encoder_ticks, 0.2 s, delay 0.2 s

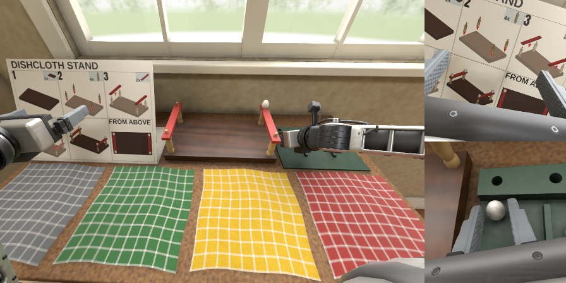R joints 90 88 -116 122 22 -42 78, 463 -400 27, 76 -12 -64, -15 -99 0, 31. L joints 19 10 0 136 15 -76 3, 507 202 217, 96 -17 -21, -18 -98 0, 110. Torso joints 307. Base. Head -18 42. Camera 120 -26 406, 71 -23 -67, -31 -95 0
3072,3047,732,3431,2299,1567,2935,31,2270,2156,2043,3591,2218,1184,2077,110,307,0,0,2048,1843,2527

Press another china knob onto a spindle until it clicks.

3067,3038,731,3420,2294,1572,2943,31,2270,2156,2043,3591,2218,1184,2077,110,307,0,0,2048,1843,2526
